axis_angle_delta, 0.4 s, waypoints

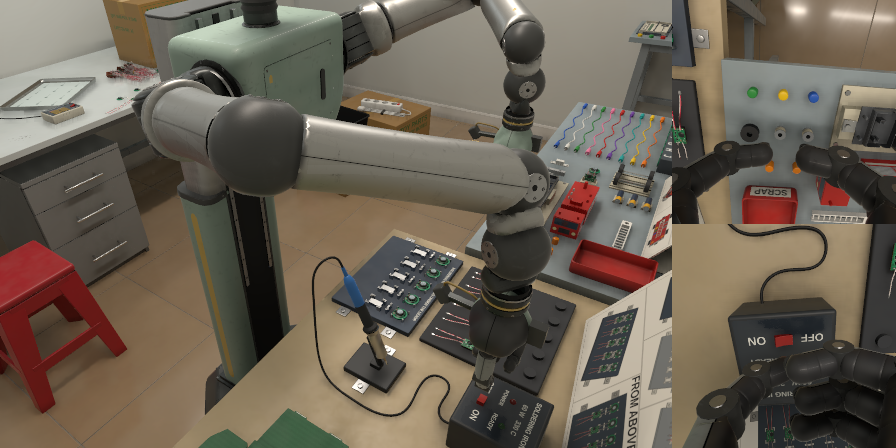R 605 -208 117, 0 0 -100, 1 100 0, 0, tips 0 -1 143, 23 11 109, 0 14 110, -23 10 111. L 463 285 136, 1 0 -100, 2 100 0, 15, tips 0 17 129, 23 -103 129, 0 -16 130, -23 -102 129. Base. Camera 698 -694 711, -48 67 -57, 83 56 -4

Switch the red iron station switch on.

right position: 0.0 -0.7 -2.4; rotation: -0.07 0.11 -0.99 0.5; thumb: 0.0 0.0 0.1; index: 0.0 0.1 -0.1; middle: 0.0 -0.1 -0.1; ring: 0.0 0.1 -0.3
left position: 0.0 0.0 0.0; gripper: 1.6; thumb: 0.0 0.1 0.0; index: 0.0 0.0 0.0; middle: 0.0 0.0 0.0; ring: 0.0 0.0 0.0
base: 0.0 0.0 0.0
